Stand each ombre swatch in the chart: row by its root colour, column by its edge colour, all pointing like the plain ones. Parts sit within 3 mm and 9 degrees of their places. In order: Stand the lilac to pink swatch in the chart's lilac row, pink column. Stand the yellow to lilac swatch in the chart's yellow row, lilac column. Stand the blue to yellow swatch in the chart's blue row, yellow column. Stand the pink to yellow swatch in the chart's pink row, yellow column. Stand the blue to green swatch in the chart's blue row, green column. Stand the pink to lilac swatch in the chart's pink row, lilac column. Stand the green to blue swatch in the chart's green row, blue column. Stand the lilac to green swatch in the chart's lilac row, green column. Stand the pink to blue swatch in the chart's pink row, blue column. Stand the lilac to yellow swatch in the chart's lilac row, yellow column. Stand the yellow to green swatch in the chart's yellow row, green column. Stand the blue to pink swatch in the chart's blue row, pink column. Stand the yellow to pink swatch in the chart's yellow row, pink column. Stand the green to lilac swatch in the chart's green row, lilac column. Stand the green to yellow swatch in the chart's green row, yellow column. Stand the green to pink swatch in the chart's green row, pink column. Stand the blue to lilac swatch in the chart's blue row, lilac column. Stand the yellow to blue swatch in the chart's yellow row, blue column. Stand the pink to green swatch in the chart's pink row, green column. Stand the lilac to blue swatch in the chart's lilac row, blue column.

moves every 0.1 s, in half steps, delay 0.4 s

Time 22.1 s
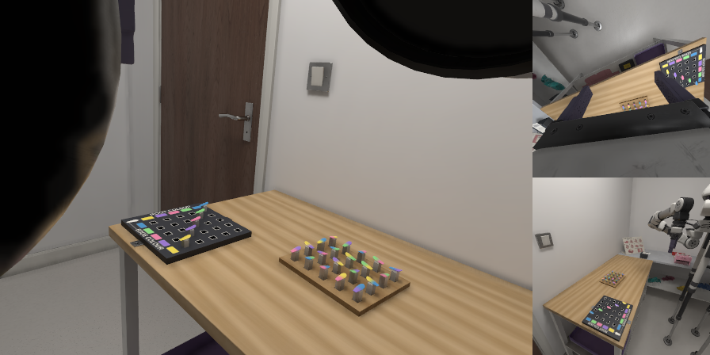C516 R456499347499600500446500584110e539463319

hold
B501502501
B502506502
B504513504
B506520507
B508526509
B510531511
B512536512
B513539513
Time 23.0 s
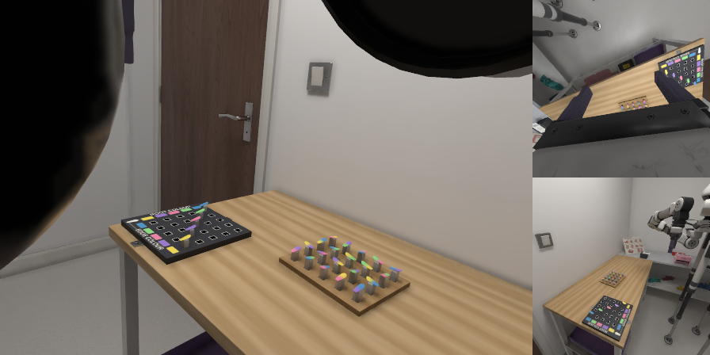C516 R455499349499600500446500584110e538463322

B513542514
B513544515
B514545516
B514544515
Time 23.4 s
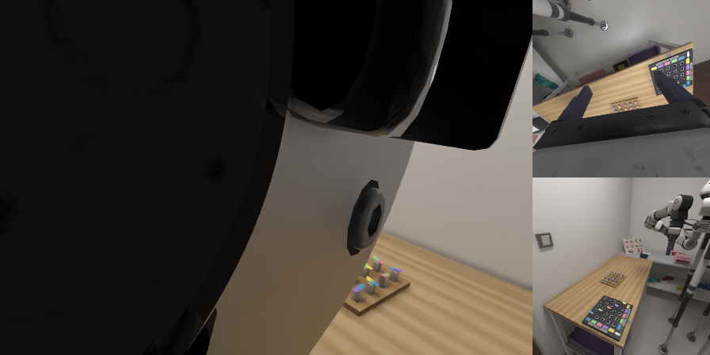C516 R448499362499600500443500582110e532463337

B513542515
B512539514
B511536513
B510532511
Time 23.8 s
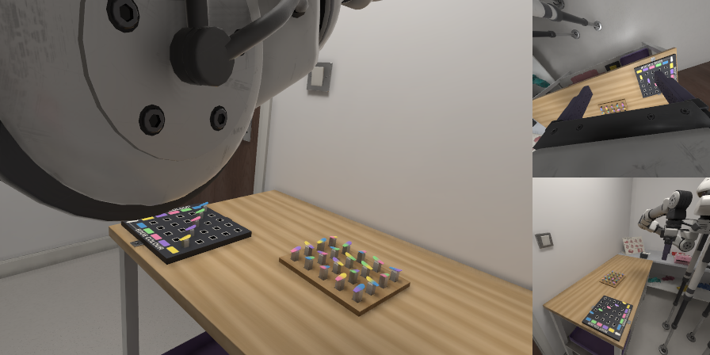C516 R437499380499600500440500580110e522463358

B509527509
B507520507
B505514505
B502507502
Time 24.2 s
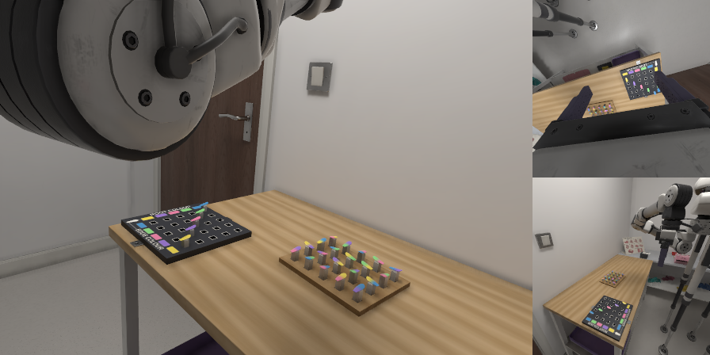C516 R426499396499600500437500578110e512463377

hold
hold
hold
hold
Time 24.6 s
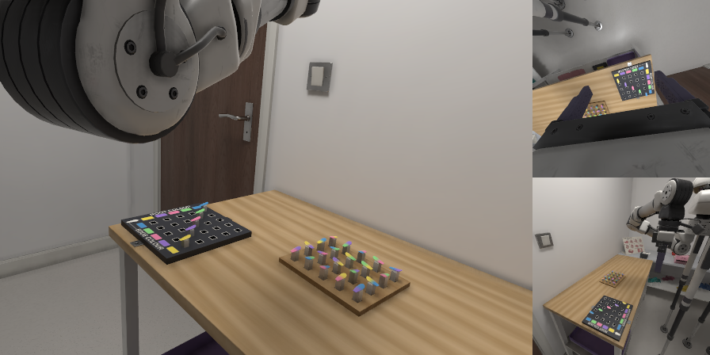C516 R420499405499600499435500576110e506463388

hold
hold
R506500499500500500460
R530506503500500500460
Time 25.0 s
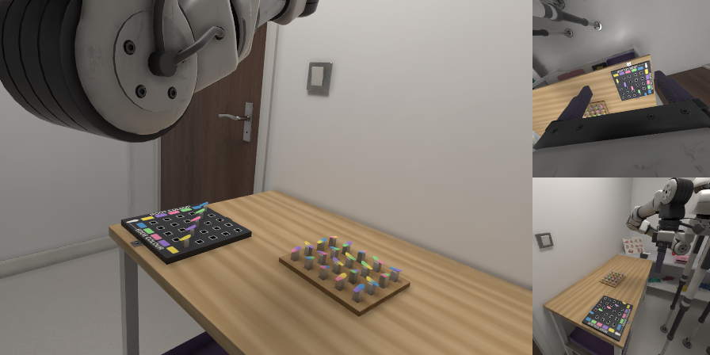C516 R420499405499600500435500576110e506463389

R561512506500500500460
R598522510
R622530512500502500460
R634538515500502500460e605524427
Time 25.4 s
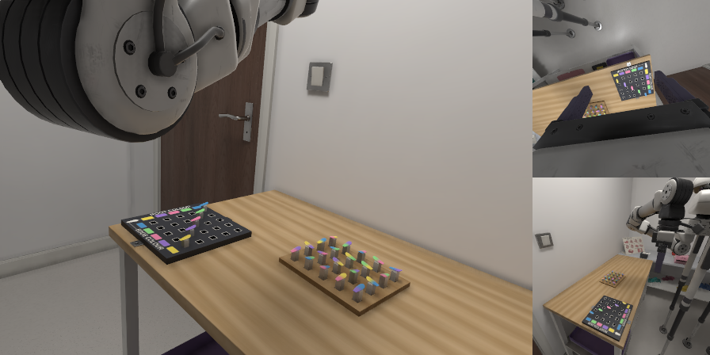C516 R420499405499600500435500576110e506464388

R634540515500502498460e598518418
R632544513500500498460e590516413
R628552511498500500467e579516410
R626558513e570524413
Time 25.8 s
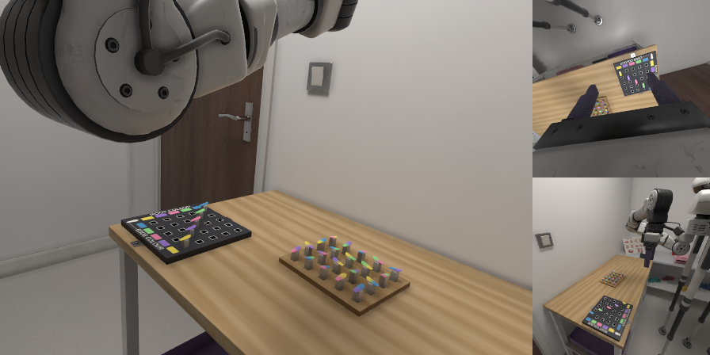C516 R437503407499600500436499577079e521469382

R624564512500502498500
R620570512
R614578513
R610586511
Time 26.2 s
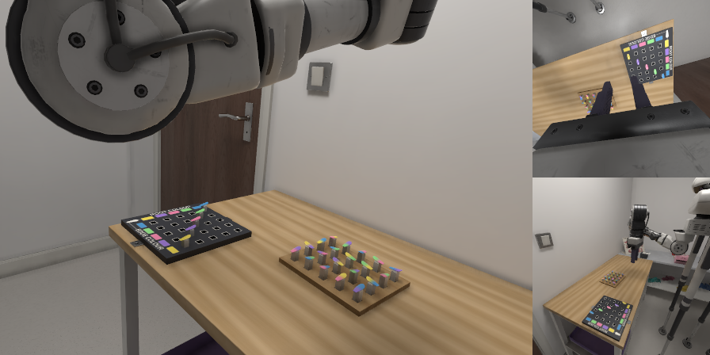C516 R464512410499600500436499577026e540473364

R603592510
R598598510500502500500
R589604509
R581612508
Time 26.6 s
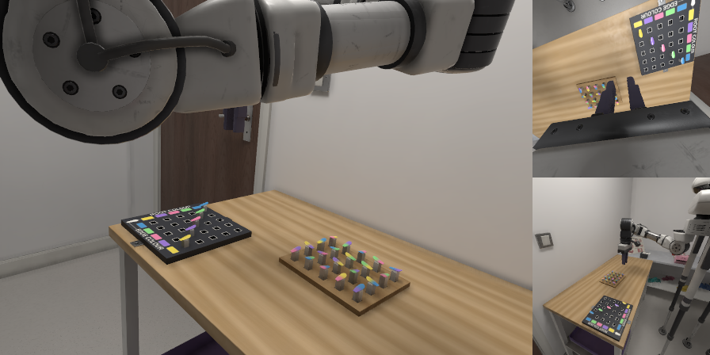C516 R488526413499600500437500577022e551483349

R571614507
R557604506
R543588504502502498500
R528562503
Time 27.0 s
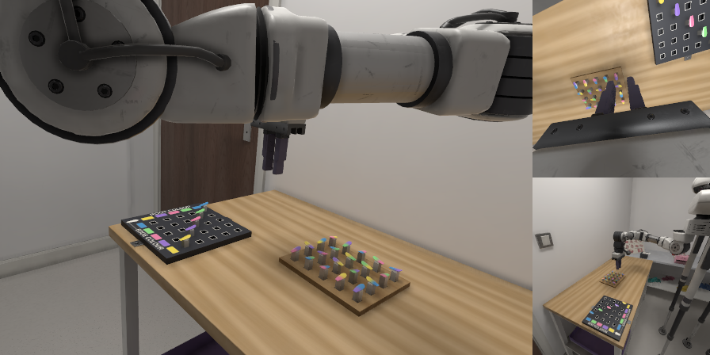C516 R508546415499600499437500578022e557495338

R518540502
R508520501
hold
hold
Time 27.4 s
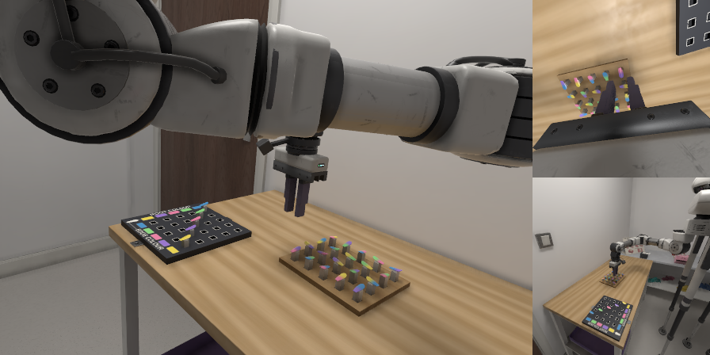C516 R520568416499600500438500578022e558505333

hold
hold
R498526504
R499552506e495534507
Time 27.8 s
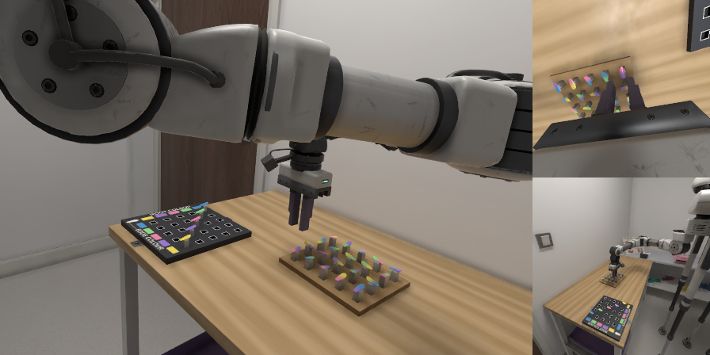C516 R523573416500600500438500579022e558508333

R499568506
R500562504
R500548502
R500536502
R500524500
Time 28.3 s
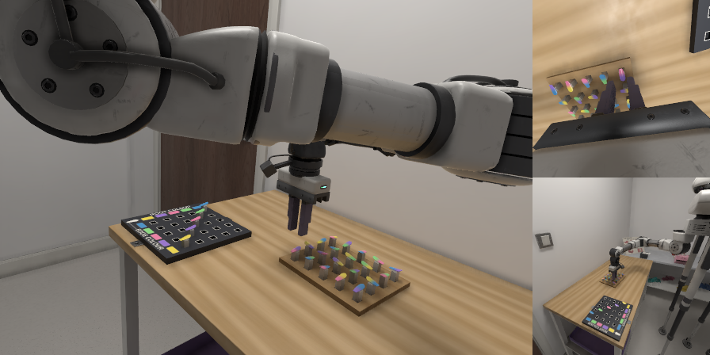C516 R522578417500600500438500579022e557510333

R500518500
hold
hold
hold
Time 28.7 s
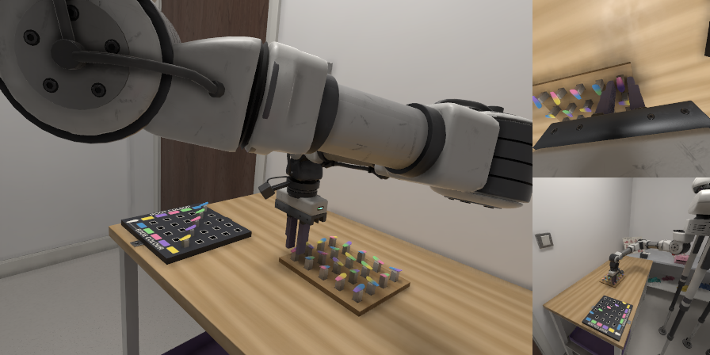C516 R523588418500600500438500579022e556516334

R500500500500500500487
hold
hold
hold
hold
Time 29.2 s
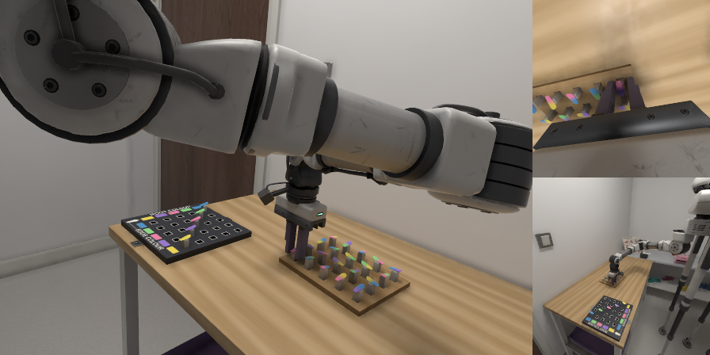C516 R523591418500600500438500579022e556517334

hold
hold
hold
R500484500
